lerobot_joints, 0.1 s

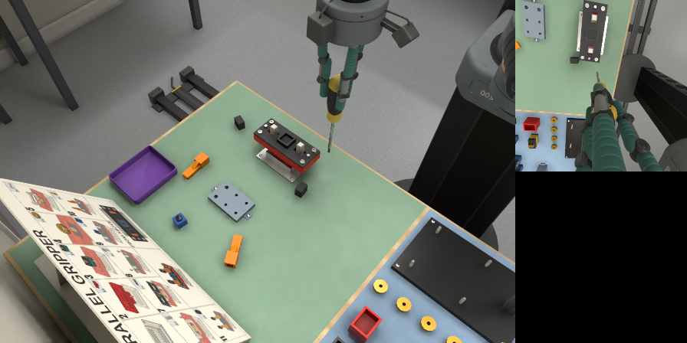R joints -12 72 8 117 -17 65 -39, 355 -214 253, 0 0 -100, -63 -78 0, 31. Torso joints 754. Base. Camera 840 80 809, -40 -41 -82, -69 73 -3
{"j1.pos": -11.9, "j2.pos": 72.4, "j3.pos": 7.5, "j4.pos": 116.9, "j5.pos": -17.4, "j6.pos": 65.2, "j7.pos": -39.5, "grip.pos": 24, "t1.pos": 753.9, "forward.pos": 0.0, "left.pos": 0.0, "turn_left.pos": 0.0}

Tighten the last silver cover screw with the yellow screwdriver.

{"j1.pos": -9.8, "j2.pos": 71.3, "j3.pos": 10.2, "j4.pos": 114.0, "j5.pos": -17.5, "j6.pos": 65.4, "j7.pos": -39.1, "grip.pos": 17, "t1.pos": 754.0, "forward.pos": 0.0, "left.pos": 0.0, "turn_left.pos": 0.0}
